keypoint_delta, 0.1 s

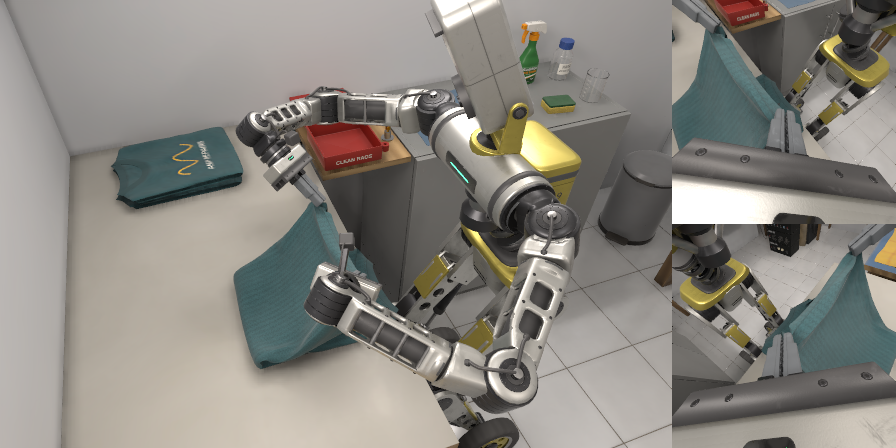R -46 762 906, 67 61 -42, -45 -11 -88, 2. L 37 761 672, 26 61 75, 91 12 -40, 2. Base. Camera 1748, -1 68 73, 100 1 0

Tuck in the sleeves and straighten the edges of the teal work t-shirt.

R479482502496488475497490485 L484483486482488517489490509 B500500500
